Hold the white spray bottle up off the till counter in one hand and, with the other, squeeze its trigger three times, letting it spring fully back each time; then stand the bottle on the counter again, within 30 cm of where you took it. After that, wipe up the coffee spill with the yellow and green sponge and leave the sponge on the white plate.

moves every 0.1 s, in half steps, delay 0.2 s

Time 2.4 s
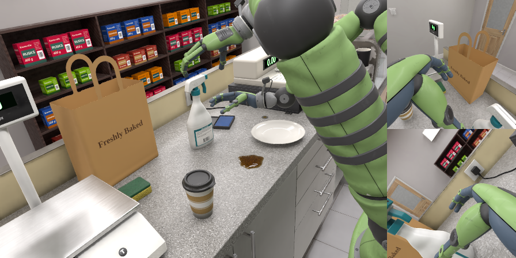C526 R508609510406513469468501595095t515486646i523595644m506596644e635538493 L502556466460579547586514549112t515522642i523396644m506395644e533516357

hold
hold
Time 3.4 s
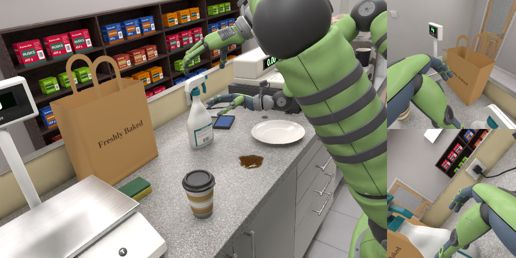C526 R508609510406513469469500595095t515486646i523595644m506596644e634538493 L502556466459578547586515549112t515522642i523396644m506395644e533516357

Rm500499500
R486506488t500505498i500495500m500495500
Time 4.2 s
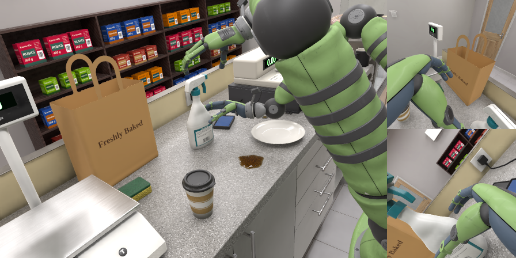C526 R496614501406511468468500595085t515489643i523588644m506588644e623543491 L502556466459578547586515549112t515522642i523396644m506395644e533516357

R482506484t500504502i500497500m500498500
Rt500513503i499490499m500495499
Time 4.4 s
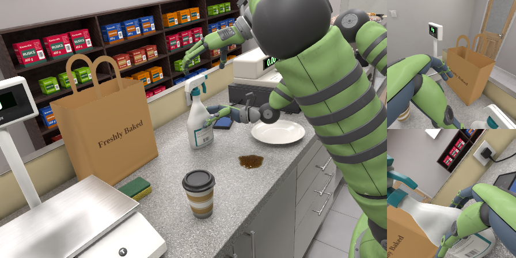C526 R492616498406512467467500594081t515492643i523587644m506588644e619545490 L502556466459578547586515549112t515522642i523396644m506395644e533516357

Rt500500499i500499500m500499500
Rt500497499i500497500m500495500
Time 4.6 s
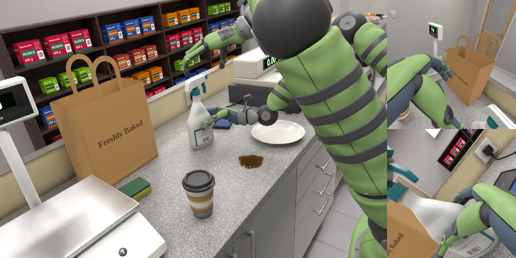C526 R491616497406512467467500594074t515496645i523584644m506585644e618546490 L502556466459578547586515549112t515522642i523396644m506395644e533516357

Ri501500500m500491500
Ri501500500m500488500
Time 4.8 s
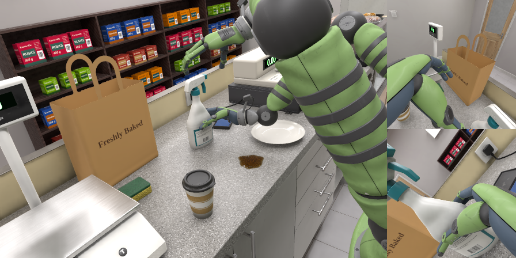C526 R491616497406512467467500594073t515496644i523583644m506584644e618546490 L502556466459578547586515549112t515522642i523396644m506395644e533516357

Rt500501500i500499500m500501500
Rt500516504i499490499m500498499
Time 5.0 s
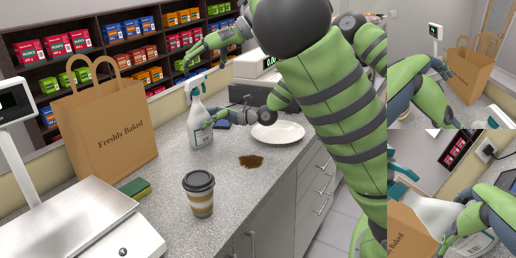C526 R491616498406512467467500594072t515493644i523582644m506578644e618546490 L502556466459578547586515549112t515522642i523396644m506395644e533516357

Rt501531505i498481497m500494498
Rt501540504i498477495m500489497
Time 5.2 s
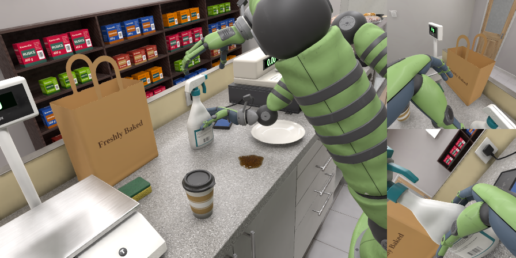C526 R491616497406512467467500594069t515496645i523579643m506579644e618546490 L502556466459578547586515549112t515522642i523396644m506395644e533516357

Ri498478494m500488496
R502498500t501535501i498473493m500483495
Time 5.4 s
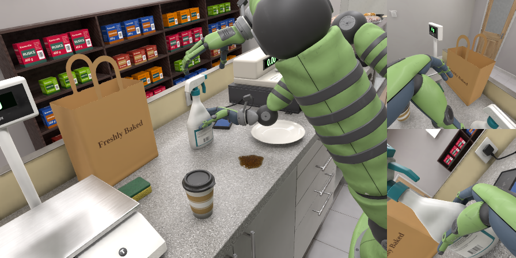C526 R491616497406512467467500594060t515504647i523578644m506580644e618546490 L502556466459578547586515549112t515522642i523396644m506395644e533516357

Rm500482495
Rt502532500
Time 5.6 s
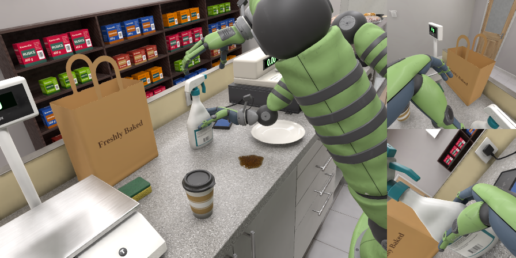C526 R491616497406512467467500594058t515506648i523578644m506580644e618546490 L502556466459578547586515549112t515522642i523396644m506395644e533516357

hold
hold
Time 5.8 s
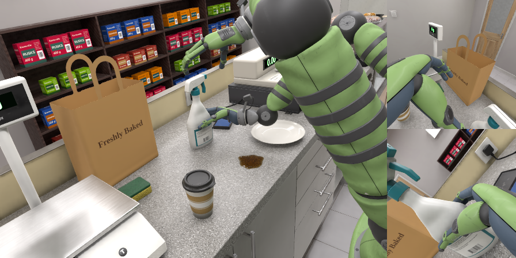C526 R491616497406512467467500594059t514505647i523578644m506579644e618546490 L502556466459578547586515549112t515522642i523396644m506395644e533516357

R502494498 L504498501502498502500
R502474498 L508496517505498507500
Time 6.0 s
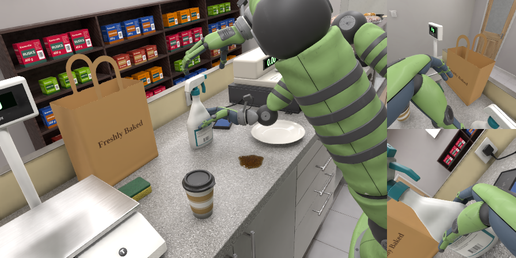C526 R491616497406512467467500594060t514505647i523578644m506580644e618546490 L502556466459578547586515549112t515522642i523396644m506395644e533516357

R502448498 L513494537506496515500
R504418498500502502500 L517492558509494525500
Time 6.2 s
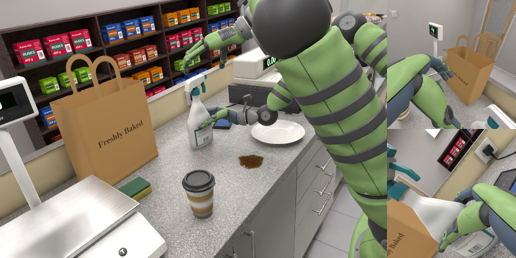C526 R491616497406512467467501594060t513505647i523578644m506580644e619545490 L502556467458577548585516550112t515522642i523396644m506395644e533516358

R506404497 L521490574512494531500
R508404497502504500500t506533502 L521492584512494535500
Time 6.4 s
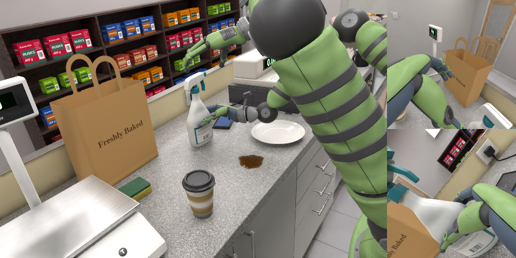C526 R491610497406512468467501595060t512504647i523578644m506580644e621542488 L503555471452573549583520552112t515522642i523396644m506395644e532517364

R510414497 L517496585512494535500
R507442495 L508504580512494529500
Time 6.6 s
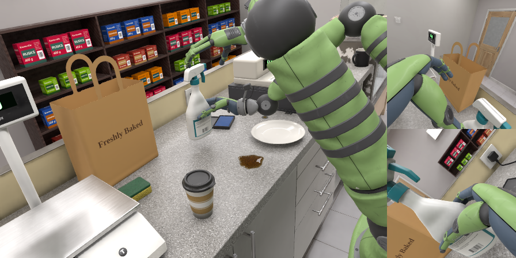C526 R491602497406512469468500595059t513505647i523578644m506580644e624537486 L504554479444566550580526554112t515522642i523396644m506395644e532520372

L498508567509496523500
L493508543506498513500
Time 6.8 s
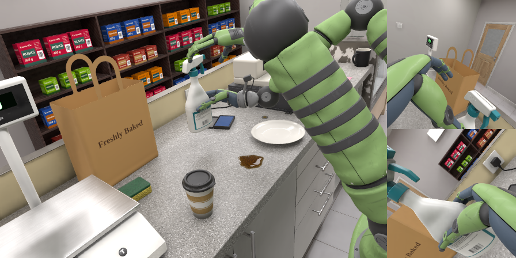C526 R492596497406512469469500595057t514507648i523578644m506580644e627533484 L504554486437559551576532557112t515522642i523396644m506395644e533523381

hold
R502494498
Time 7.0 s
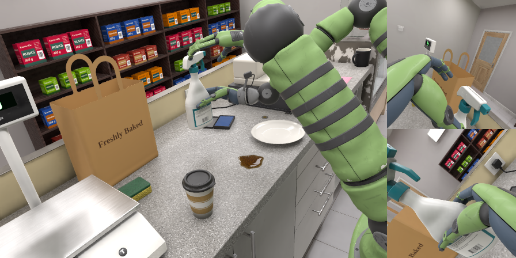C526 R492595497406512469469500595057t514507648i523578644m506579644e627533483 L503554491434554551574535558112t515522642i523396644m506395644e533525386

hold
hold
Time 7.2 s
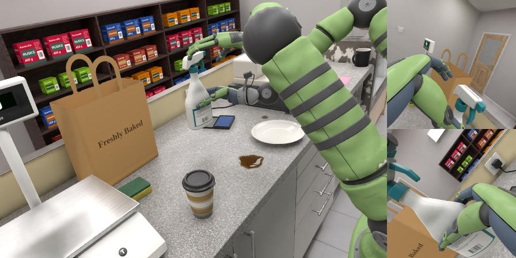C526 R492595497406512469469500595057t514507648i523578644m506579644e627533483 L503555492433554552573535558112t515522642i523396644m506395644e533526387

L487510512500496500500t500499500i500502500m500502500e491518521
L473520526500492500500t500495501i500503500e489530540
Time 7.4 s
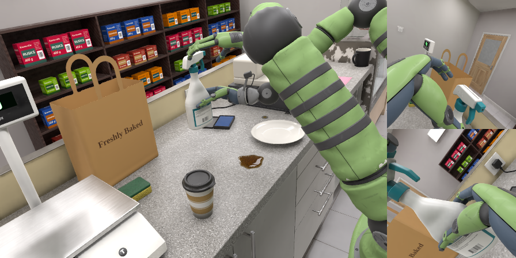C526 R492595497406512469469500595057t514507648i523578644m506579644e627533483 L503555492433554552573535558112t515522642i523396644m506395644e533526387

L464528533498492500500t500499500i500502500e488536546
L464528531498494500500
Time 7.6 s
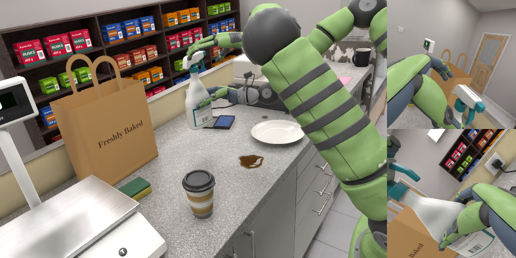C526 R492595497406512469469500595057t514507648i523578644m506579644e627533484 L501556494432554550572535560108t515521643i523397644m506397644e532528390

L469524524
L472522518
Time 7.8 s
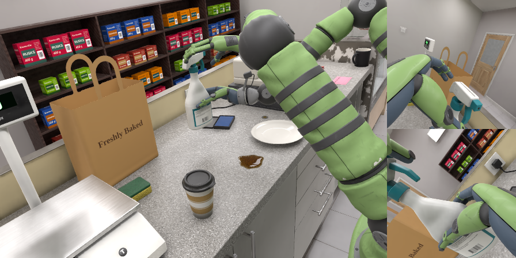C526 R492595497406512469469500595057t514507648i523578644m506579644e627533484 L498559497431554548571536561107t515520643i523398644m506397644e532531393

L483514510
hold
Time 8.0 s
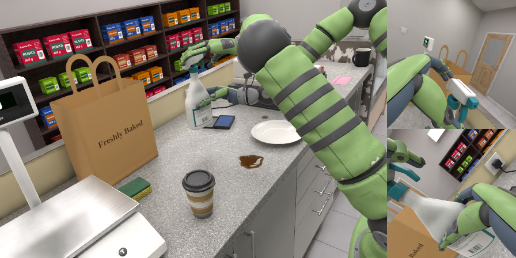C526 R492595497406512469469500595057t514507648i523578644m506579644e627533483 L495561499431554548571536561108t515521643i523398644m506397644e531532395

L500500500
Rt505530500m499483495 Lt500496500i500503500m500503500
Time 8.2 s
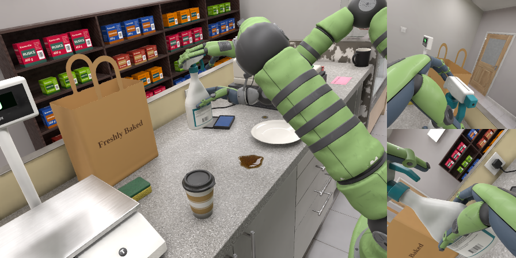C526 R492595497406512469469500595057t514507648i523578644m506579644e627533483 L494562500431554548571536561108t515521643i523398644m506397644e531533396

Lt500494503i500509500m500508500
Lt500489502i500512500m500512500
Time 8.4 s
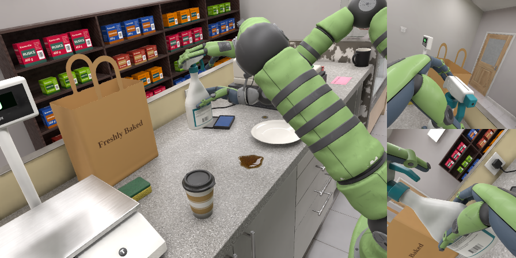C526 R492595497406512469469500595058t515506648i523578644m506579644e627533483 L494562500431554548571536561107t515520643i523399644m506398644e531533396

Lt500490500i500512500m500512500
Lt500495498i500512500m500512500
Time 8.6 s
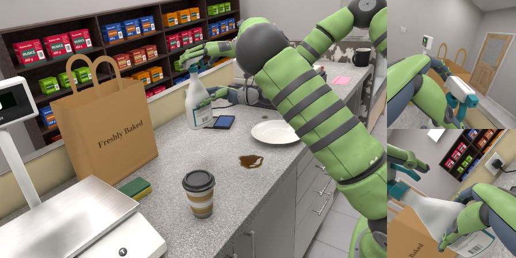C526 R492595497406512469469500595059t515504647i523578644m505579644e627533484 L494562500431554548571536561094t515515645i523406644m506405644e531533396

Lt499500500i500501500m500499500
Lt500491503i499508499m500501499
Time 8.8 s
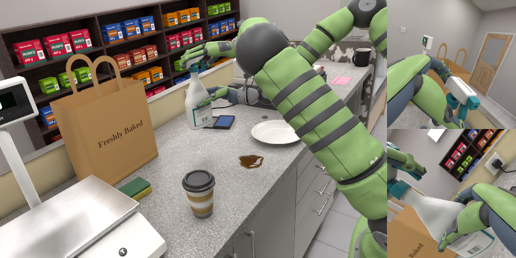C526 R492595497406512469469500595059t515504647i523578644m505579644e627533484 L494562500431554548571536561085t515511643i523411644m506411644e531533396

Rt503531501m500484496 Lt501473502i499515498m500505498
Lt502461501i498524497m500512498
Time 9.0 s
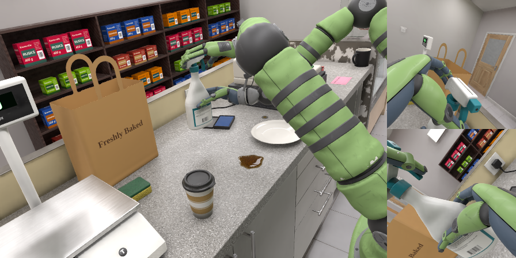C526 R492595497406512469469500595059t515505647i522578644m505579644e627533484 L494562500431554548571536561089t515514645i523411644m506410644e531533396

Lt503465503
Lt505470506i497535494m499522497
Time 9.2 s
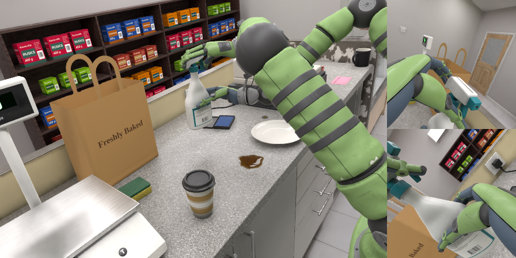C526 R492595497406512469469500595059t515505647i522579644m505579645e627533484 L494562500431554548571536561077t512503644i524411644m506411643e531533396

L502496498502498500500t505470505i497537493m499524496
Lt506468505m499522496
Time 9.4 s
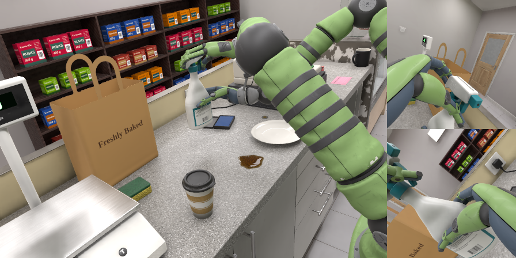C526 R492595497406512469469500595059t515505647i522579644m505580645e627533484 L494562500431554548571536560075t512501644i523411644m506412644e531533396

Lt508462504i498528493m500515496
Lt507471505i498520496m500510498
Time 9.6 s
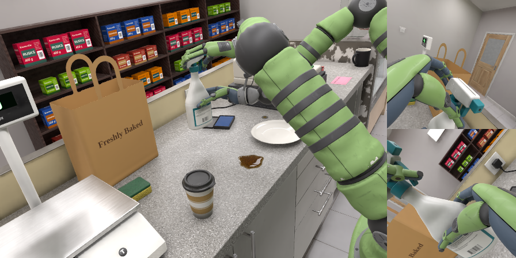C526 R492595497406512469468500595059t515505647i522579644m505580645e627533484 L494562500431554548571536561074t510506644i523417644m506418644e531533395

Lt502490503i499507500m500503500
Lt500501502i499499500m499499500
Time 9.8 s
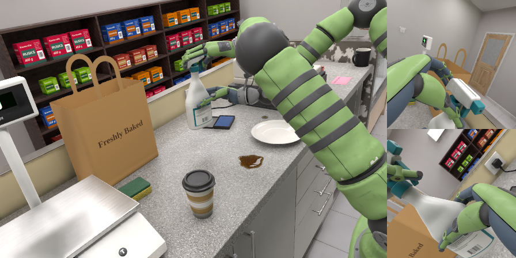C526 R492595497406512469468501595059t515505647i522579644m505580645e627533484 L494562500431554548571536561074t510506644i524417644m507418644e531533395

Lt500501501i499499500m499499500
Lt500496502i500499500m500500499
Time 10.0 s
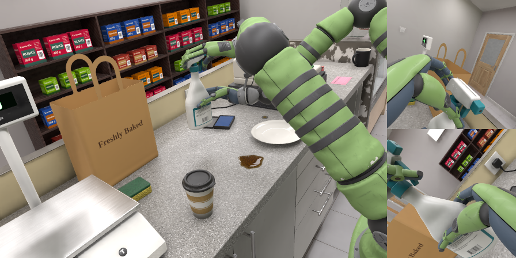C526 R492595497406512469468501595059t515505647i522579644m505580645e627533484 L494562500431554548571536561080t510510644i524414645m506415644e531533395

Rt502529502m501483495 Lt499498501m500500499
Lt500501500i500495499m500495499
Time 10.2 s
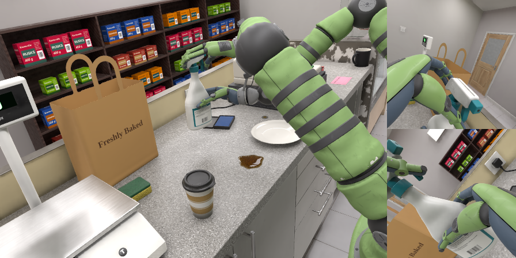C526 R492595497406512469469500595059t515505647i522579644m505580645e627533484 L494562500431554549571535561086t511514643i523412644m506413644e531533396

Lt502508499i500487499m500486500
Lt504511498i499486499m500485500
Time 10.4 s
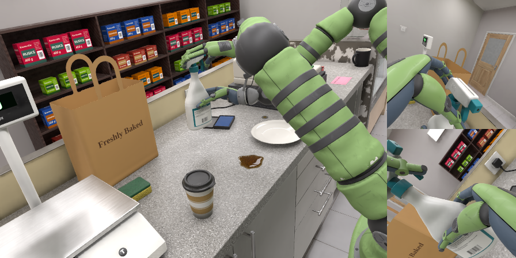C526 R492595497406512469469501595058t515506648i522578644m505579645e627533484 L494562500431554549571535561089t510515643i524411644m506411644e531533396

Lt504510498i500492500m500492500
Lt502503500i500499500m500499500
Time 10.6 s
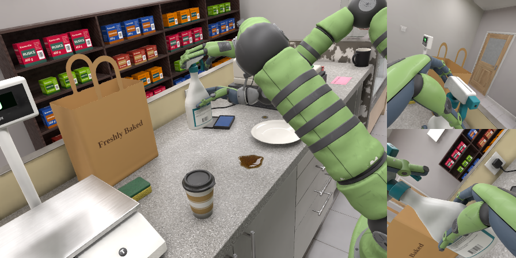C526 R492595497406512469469500595057t514506648i523578644m506579645e627533484 L494562500431554548571535561105t513520643i523400644m506400644e531533396

Li500502500m500502500
Lt500493502i500503500m500503500
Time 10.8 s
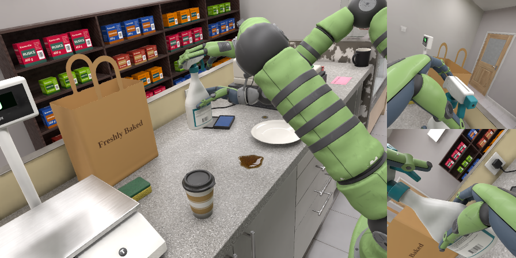C526 R492595497406512469469500595057t514506648i523578644m506579645e627533484 L494562500431554548571535561111t515524642i523398644m506398644e531533396

Lt500489500i500508500m500508500
Rt504529501i498474493 Lt500489500i500512500m500512500
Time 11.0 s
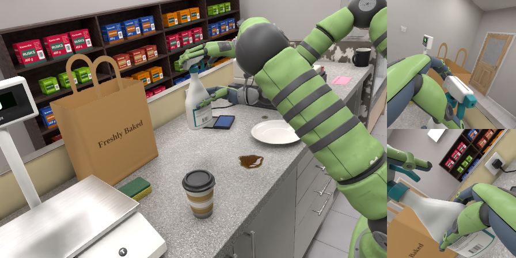C526 R492595497406512469469500595057t514506648i523578644m506579645e627533484 L494562500431554548571535561107t515522643i523400644m506400644e531533396

Lt500491499i500512500m500512500
Lt500490501i500499500m500512500
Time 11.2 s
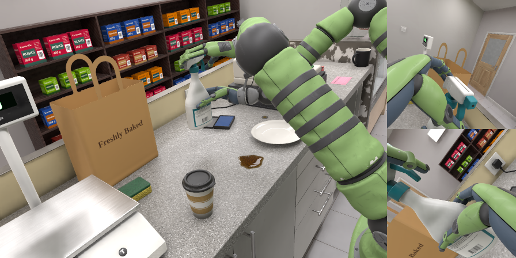C526 R492595497406512469469500595057t514506648i523578644m506579645e627533483 L494562500431554548571535561091t515513643i523406644m506406644e531533396

Lt500496503i500501500m500500499
Lt501486502i499509499m500502499
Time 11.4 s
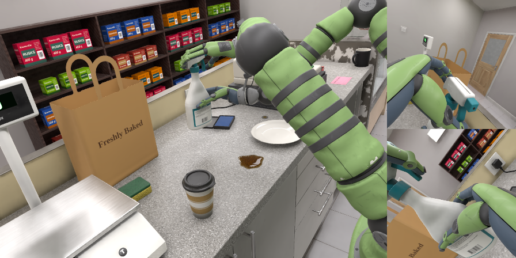C526 R492595497406512469469500595057t514506648i523578644m506579645e627533484 L494562500431554548571535561085t515512645i523410644m506412644e531533396

Lt501471502i499521498m500509498
Lt500476504i499519498
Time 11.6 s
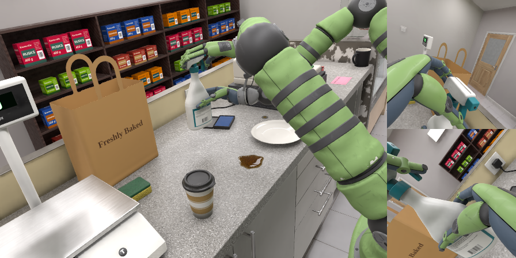C526 R492595497406512469469500595057t514506648i522578645m506579645e627533484 L494562500431554548571535561089t515513644i523408644m506409644e531533396

Lt501495504i499505500m500503500
Lt502509501i499497500m500498500
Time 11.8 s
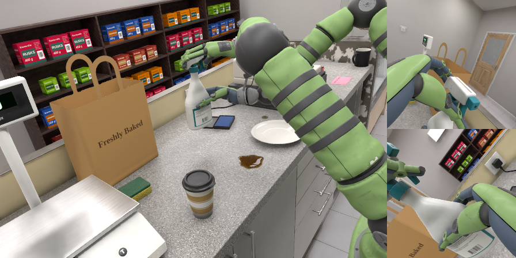C526 R492595497406512469469500595057t514506648i522578645m506579645e627533484 L494562500431554548571535561079t512505644i524410644m506411644e531533396

Lt503505500i500496500m500497500
Rt504528500 Lt500504498i500496500m500497500
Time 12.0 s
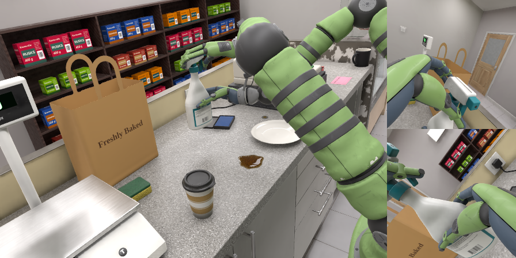C526 R492595497406512469469500595057t514506648i522578645m506579645e627533484 L494562500431554548571535561088t514513645i523409644m506410644e531533396

Lt500503498i500497500m500497500
Lt500504499i500494500m500493500
